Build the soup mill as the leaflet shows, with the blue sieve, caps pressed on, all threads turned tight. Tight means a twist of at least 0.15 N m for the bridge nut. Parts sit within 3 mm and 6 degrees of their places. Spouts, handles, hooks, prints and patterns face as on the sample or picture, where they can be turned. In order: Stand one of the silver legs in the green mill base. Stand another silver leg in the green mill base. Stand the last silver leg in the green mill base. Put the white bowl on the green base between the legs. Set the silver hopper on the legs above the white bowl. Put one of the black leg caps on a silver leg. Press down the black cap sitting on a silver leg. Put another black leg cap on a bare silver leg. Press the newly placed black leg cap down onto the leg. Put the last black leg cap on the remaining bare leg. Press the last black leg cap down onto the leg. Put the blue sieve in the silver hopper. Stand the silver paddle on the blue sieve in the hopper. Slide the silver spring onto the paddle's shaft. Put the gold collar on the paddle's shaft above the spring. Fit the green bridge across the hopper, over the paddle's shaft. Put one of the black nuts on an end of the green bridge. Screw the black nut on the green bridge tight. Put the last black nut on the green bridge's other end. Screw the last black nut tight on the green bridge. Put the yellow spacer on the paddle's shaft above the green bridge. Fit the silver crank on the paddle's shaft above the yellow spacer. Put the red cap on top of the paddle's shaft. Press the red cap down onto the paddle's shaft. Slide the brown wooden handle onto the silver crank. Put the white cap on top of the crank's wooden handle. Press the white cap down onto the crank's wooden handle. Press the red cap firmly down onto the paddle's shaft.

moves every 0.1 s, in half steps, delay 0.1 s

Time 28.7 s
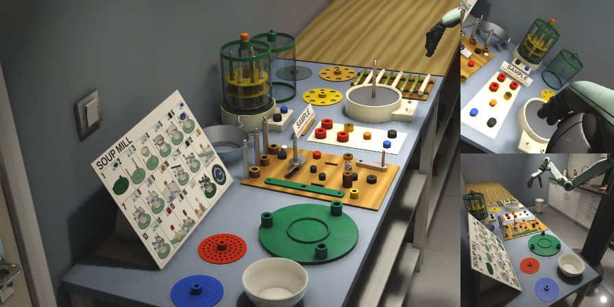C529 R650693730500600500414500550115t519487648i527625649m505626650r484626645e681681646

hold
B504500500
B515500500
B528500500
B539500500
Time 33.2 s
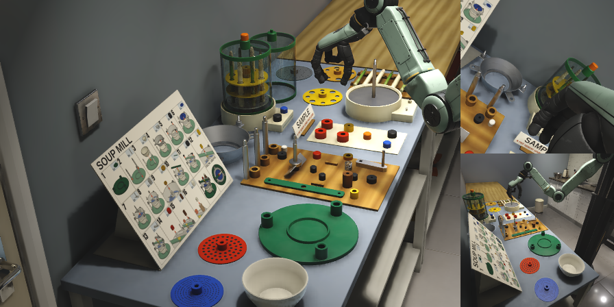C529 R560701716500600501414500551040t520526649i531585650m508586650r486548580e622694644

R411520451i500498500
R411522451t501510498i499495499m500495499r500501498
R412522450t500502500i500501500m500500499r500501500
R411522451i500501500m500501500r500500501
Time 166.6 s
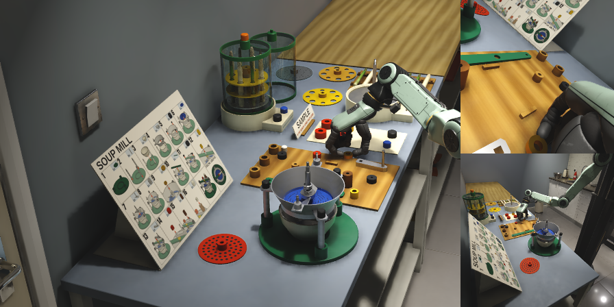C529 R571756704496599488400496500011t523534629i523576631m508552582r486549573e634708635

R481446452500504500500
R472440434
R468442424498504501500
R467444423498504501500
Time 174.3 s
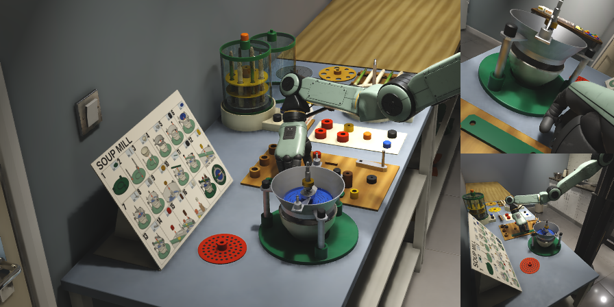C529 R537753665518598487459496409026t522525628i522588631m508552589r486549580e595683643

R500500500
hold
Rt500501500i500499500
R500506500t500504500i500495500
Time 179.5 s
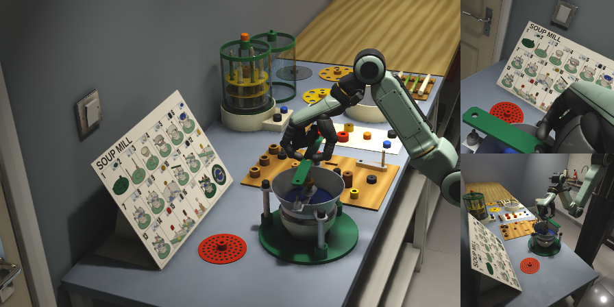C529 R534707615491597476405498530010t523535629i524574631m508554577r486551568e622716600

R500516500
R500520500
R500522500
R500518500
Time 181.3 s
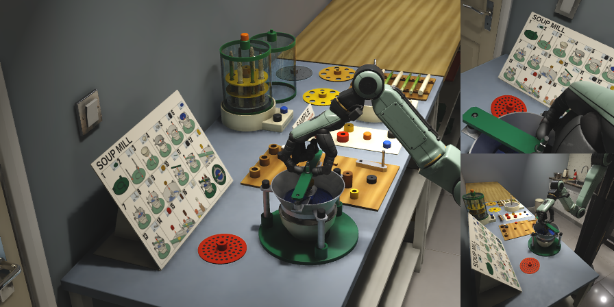C529 R534716615491597476405498530010t523535629i524574631m508554577r486551568e629718597

hold
R500506500
R499512498
R499512498
R500512500
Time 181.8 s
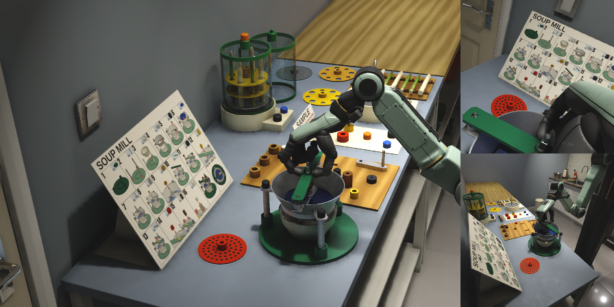C529 R534718615491597476405498530010t523535629i524574631m508554577r486551568e630719597

R500510500
R500506500
hold
hold
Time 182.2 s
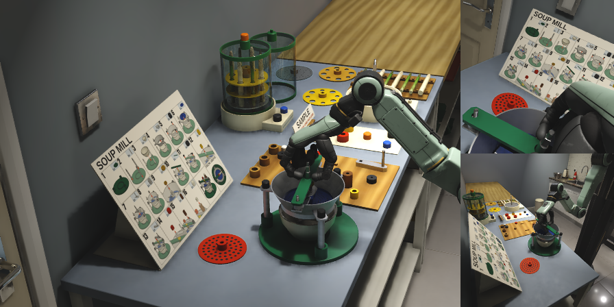C529 R533720615490597476405498530010t523535629i524574631m508554577r486551568e631719596

hold
Rt500504498i501496499
R500500500t499500500i500499500
Rt500499500i500501500
R500498500
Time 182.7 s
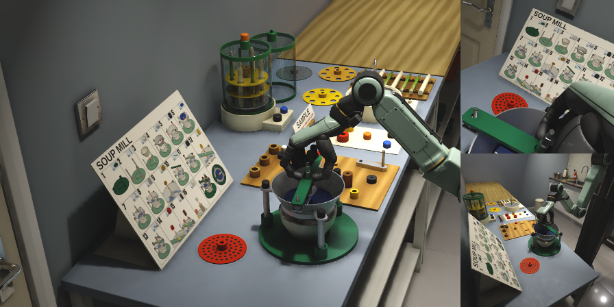C529 R533720615490597476405498530010t522535629i524574632m508554577r486551568e631719596

R500488500t500498500i500502500
R500474500t500497500i499505500m500499504r500499503
R500452500t500494500i499508499m500500507r500499506
R503438505t500492500i499510499m500500507r500497508
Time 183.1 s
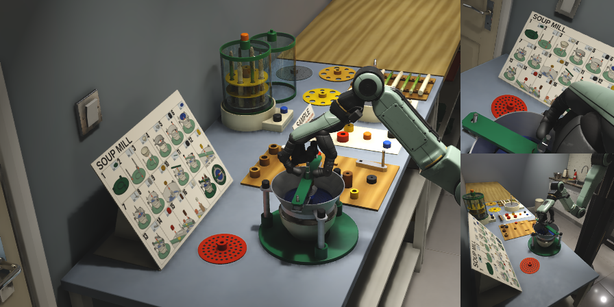C529 R534716615491597476405498530014t522532629i523578631m508553579r486550569e629719597

R520446525502502499500t499491501i499509499m500500507r500499507
R540464545506504498500t499495500m499499506r500499506
R553490560508504497500t500499499
R562516569508504497500m500500503
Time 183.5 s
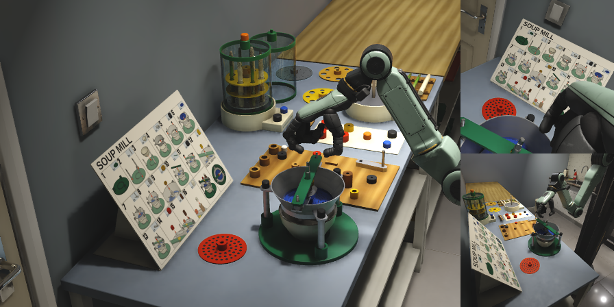C529 R539706622490597479405497532028t522523630i522588630m508552588r486548578e624717601

R564530572508504497500
R564534572508504497500
R563538571508504497500
R562540569509504496500
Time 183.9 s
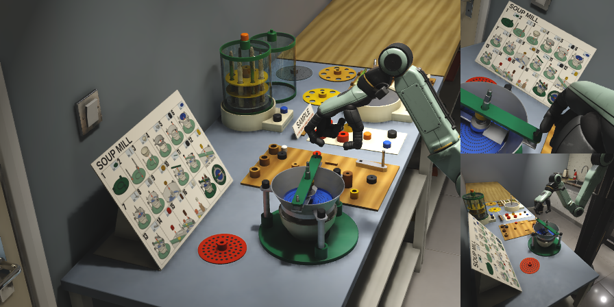C529 R554712638491598484406497535027t522524629i522588630m508553589r486548579e633719602

R559544569509504496500
R558546567509506496500
R558550564509506496500
R555554564509504496500
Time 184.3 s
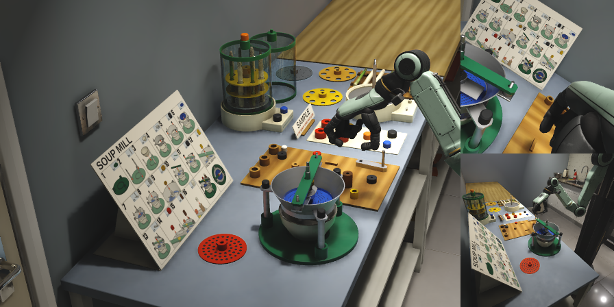C529 R568722653493599491408497538027t522524629i522588630m508553589r486548579e641720599

R553562560508504497500
R550568556508504497500
R541576547510504497500
R530582535510504497500
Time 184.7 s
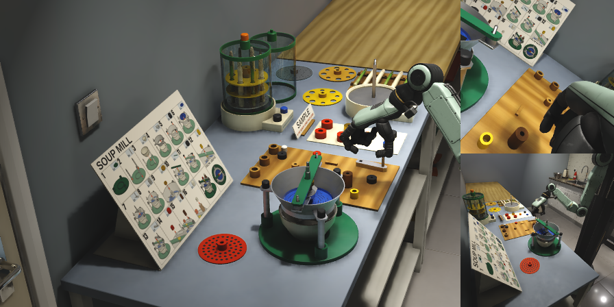C529 R579736667495600496409497540027t522524629i522588630m508553589r486548579e647721595

R518576519508504497500
R509562509508504497500
R502534503
R500510500
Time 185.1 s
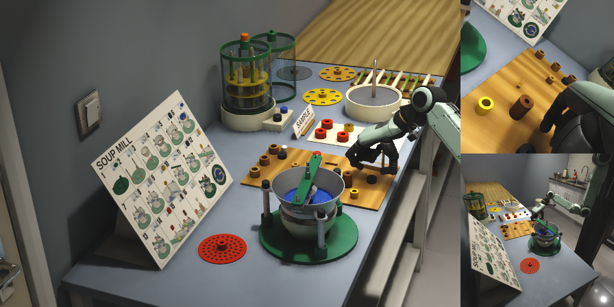C529 R583752671497600501410496543027t522524629i522588630m508553590r486548579e651722589

hold
hold
R499510498t500504500i500497500
R497520500t500505500i501495500
R498524501
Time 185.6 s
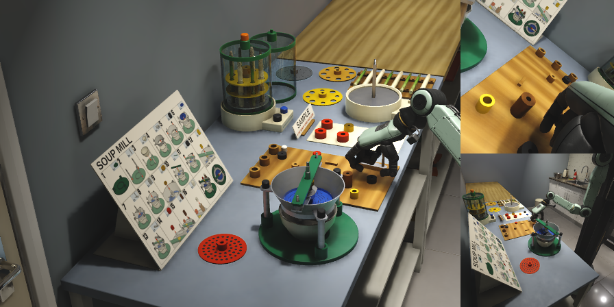C529 R583753671497600502410496543026t522525629i522588630m508553590r486548579e651722588

R500522500t500503500i501495500
R500516500t500502500i500495500
R500510500t500502500i500495500
Rt500502500i500495500
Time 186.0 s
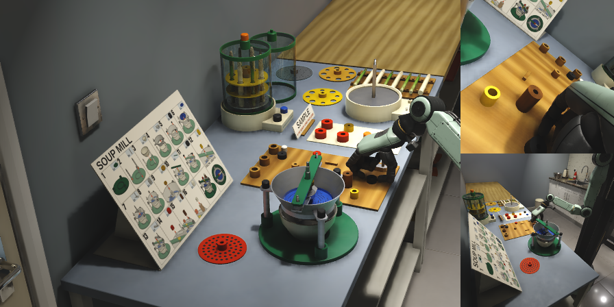C529 R583758671497600502410496543018t522530629i523581630m508553590r486548579e652722587

R500502500t500503500i501495500
Rt500503500i501495500
Rt500504500i501495500
Rt500500499i500499499
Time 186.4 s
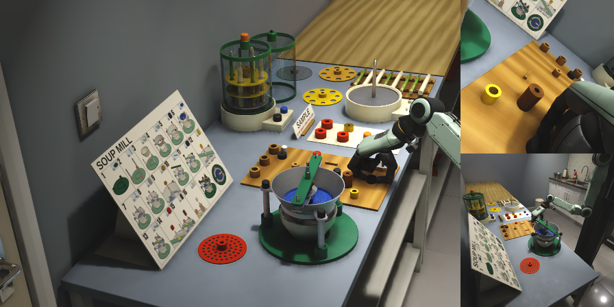C529 R583758671497600502410496543012t522533629i524576630m508553590r486548579e652722586

Rt500502498i500498498m500500498r500500498
Rt501505498i501496498m500499496r500500496
Ri501496498
Rt501505499i501494498m500500496r500500496
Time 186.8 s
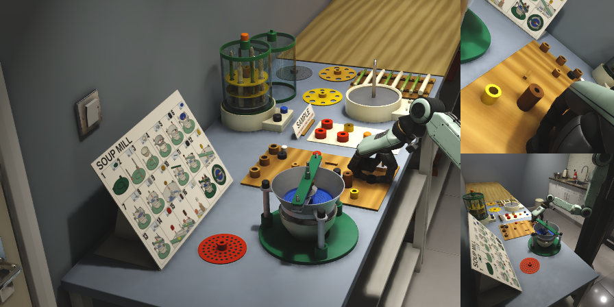C529 R583758671497600502410496543010t523534628i524575630m508552587r486548577e652722586

R500492500m500500496r500500497e500492500
R500478500t500505498m500500496r500500497e500480500
R500464500m500500496r500501497e498466501
R500454500e498460501
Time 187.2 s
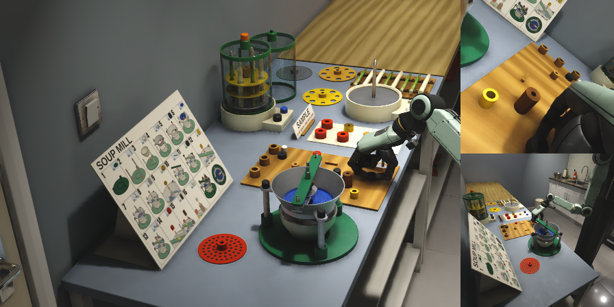C529 R583755671497600502410496543009t523535629i524575630m508552582r486548573e652720587

R500448500m500500496r500501497e500458503
R502452499e500460503
R500462500m500501497r500501497e500460500
R500464500e500460500
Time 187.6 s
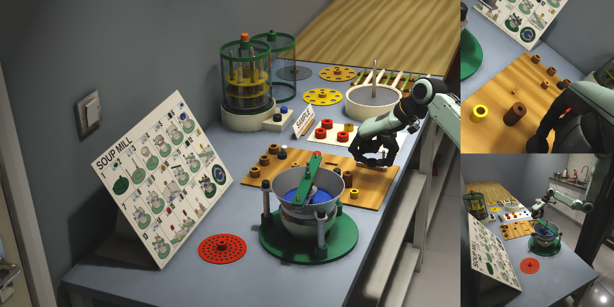C529 R583744671497600502410496543009t523535629i524575630m508552578r486550570e651711587

R500462500e500460500
R500460500m500501499r500502499e500460500
R500460500e500460500
R500462500e500460500
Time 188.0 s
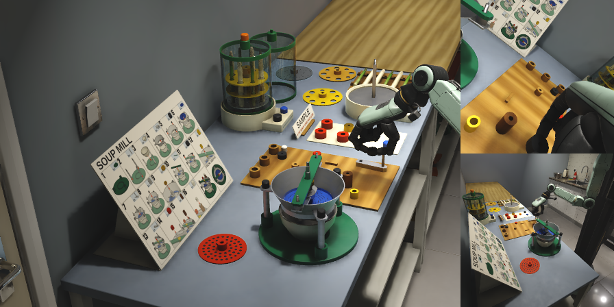C529 R583735671497600502410496543010t523535629i524575630m508554576r486551567e651702587

R500464500e500460500
R500472500e500460497
R500486500e500476497
hold
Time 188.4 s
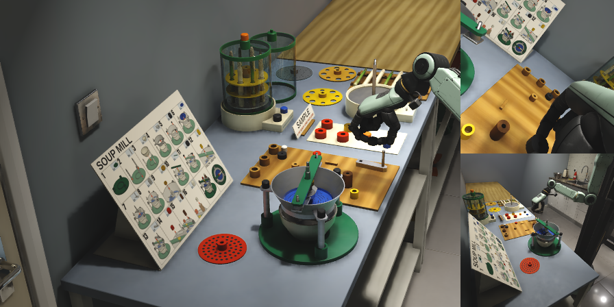C529 R583728671497600502410496543010t523535629i524575630m508554576r486552567e652693587

hold
hold
hold
R495490493500494500500
R490480485500488500500
